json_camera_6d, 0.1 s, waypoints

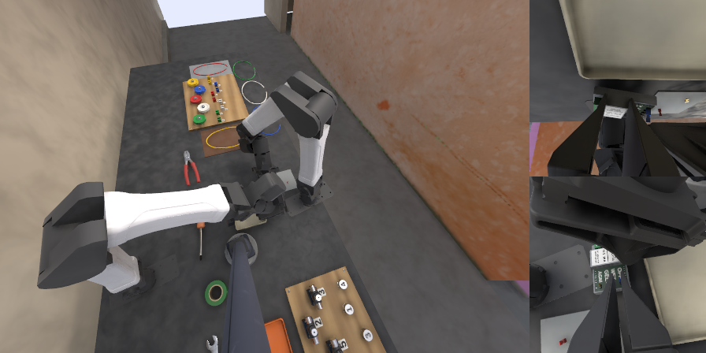R 22 63 621, 17 95 28, -97 21 -14, 8. L 16 114 620, 50 18 85, -24 -91 33, 24. Camera 1428, 0 -50 -87
{"right": {"position": [0.022, 0.063, 0.621], "rotation": [0.193, 0.243, -0.951, -0.967, 0.210, -0.142], "gripper": 0.008}, "left": {"position": [0.016, 0.114, 0.620], "rotation": [-0.832, 0.367, 0.417, -0.235, -0.913, 0.334], "gripper": 0.024}}

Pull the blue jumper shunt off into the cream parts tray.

{"right": {"position": [0.022, 0.066, 0.624], "rotation": [0.195, 0.241, -0.951, -0.967, 0.207, -0.147], "gripper": 0.008}, "left": {"position": [0.017, 0.114, 0.619], "rotation": [-0.829, 0.374, 0.414, -0.235, -0.907, 0.349], "gripper": 0.014}}
